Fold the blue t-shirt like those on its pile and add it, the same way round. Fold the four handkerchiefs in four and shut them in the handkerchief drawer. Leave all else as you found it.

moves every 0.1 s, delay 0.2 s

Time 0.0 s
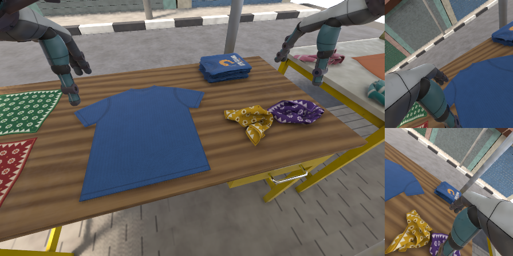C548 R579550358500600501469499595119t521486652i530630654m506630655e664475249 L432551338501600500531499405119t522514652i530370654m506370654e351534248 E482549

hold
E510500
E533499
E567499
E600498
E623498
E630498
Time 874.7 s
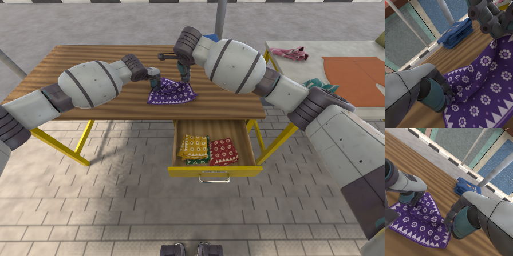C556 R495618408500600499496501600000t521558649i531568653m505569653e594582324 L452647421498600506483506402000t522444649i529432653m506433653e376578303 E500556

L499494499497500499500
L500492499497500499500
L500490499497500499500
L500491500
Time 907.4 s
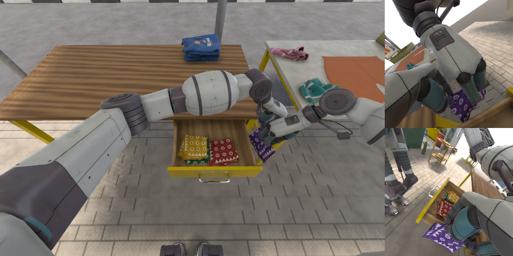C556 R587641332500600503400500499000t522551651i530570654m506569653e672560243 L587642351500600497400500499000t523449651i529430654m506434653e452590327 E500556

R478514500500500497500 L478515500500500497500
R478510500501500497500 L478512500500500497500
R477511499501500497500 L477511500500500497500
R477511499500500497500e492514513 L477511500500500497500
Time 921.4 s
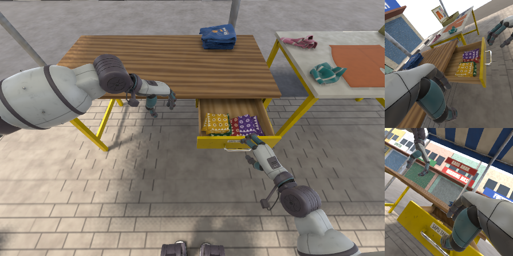C556 R563648326479572566477431568055t521521653i530596654m506595654e608627163 L471622360500600500425500434059t522481653i530402655m506402655e355571282 E500556

R495523498510510502500 L478498500500493500500
R495523499510510501500 L479498500499493500500
R494522499510511501500 L478498500500493500500
R494522498511511502500 L478497500500492500500
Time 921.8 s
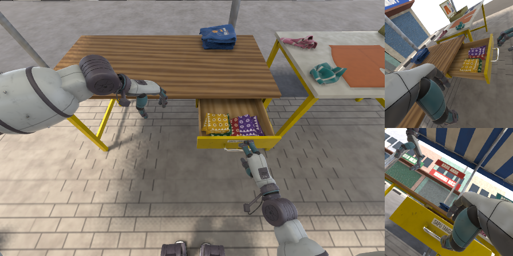C556 R562657326488561579489420560055t521521653i530596654m506595654e597629158 L462621360500600500432500426070t521487653i530397654m506397655e350568275 E500556

R494521498510510502500 L479498499500493500500e490489486
R496515499507507501500 L486499499500495501500
hold
R500502501
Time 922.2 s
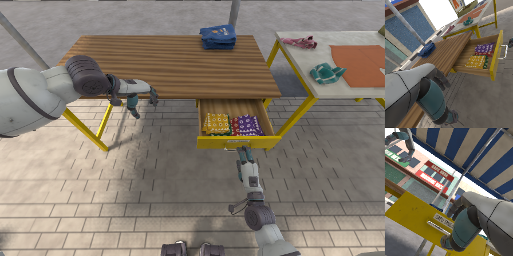C556 R560665326498548588499412548055t521521653i530596654m506595654e587633158 L453620359500600500440500420070t521487653i530397654m506397655e346565269 E500556

hold
hold
hold
R502504508t500503500i500498500m500497500
R503509517t500505500i500494500m500494500
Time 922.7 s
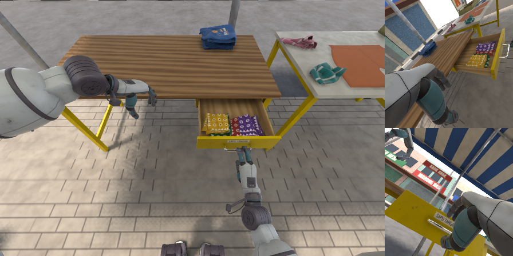C556 R560666326500547588500412547055t521521653i530596654m506595654e585634159 L453620359500600500441500419070t521487653i530397654m506397655e346564268 E500556

R503510520i500491500m500495500 L500500501
R501509516499499500500t500505500i500495500m500495500
R500507512i500495500m500495500
R500504509i500496500m500495500
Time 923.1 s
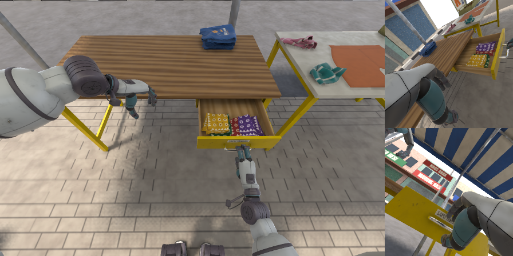C556 R561669332500547588500412547046t521525653i530590654m506591654e585637164 L453620359499600500441500419070t521487653i530397654m506397655e346564268 E500556

R500503504t500502500m500496500
R500501501t500503500
hold
Rt500504500i500498500m500498500
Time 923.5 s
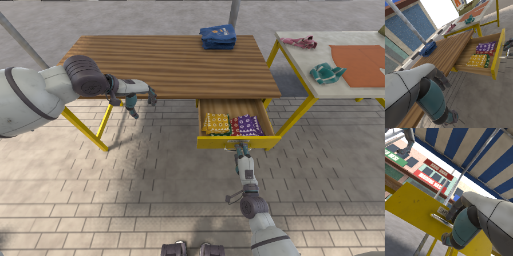C556 R561671335499547588499412547037t521528653i530585654m506585654e585639168 L453620360499600500441500419070t521487653i530397654m506397655e346564269 E500556

Rt500507500i500496500m500495500
Rt500503500i500495500
Rt500503500i500496500m500496500
Rt500503500
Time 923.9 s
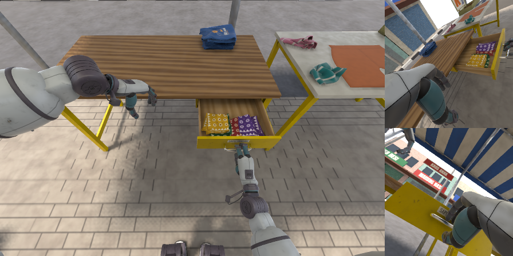C556 R561671335499548588499412548030t522532653i530583654m506582654e585639168 L453620360499600500441500419070t521487653i530397654m506397655e346564269 E500556

hold
Rt500499500
Rt500502499i500497499m500498499
Rt500500501i500499500m500499500
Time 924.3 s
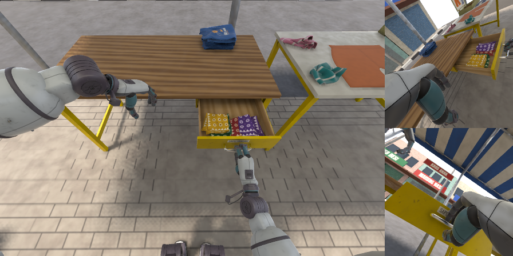C556 R561671335499548588499412548022t522537653i530579654m506579654e585639168 L453620360499600500441500419070t521487653i530397654m506397655e346564269 E500556

Rt500503500i500496500m500496500
Rt500503501i500502501
Rt500505500i500502500m499500500
Rm500501500
Rt499505500
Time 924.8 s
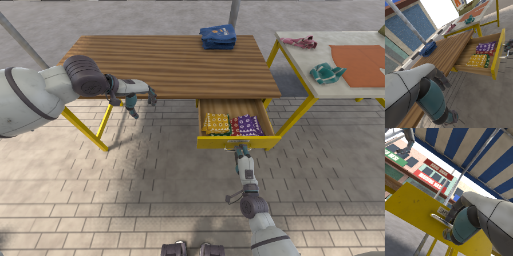C556 R561671336499547588499412547018t522539653i530577655m506576655e585639168 L453620360499600500441500419070t521487653i530397654m506397655e346564269 E500556

Rt499504500
Rt500504500
Rt500505500
hold
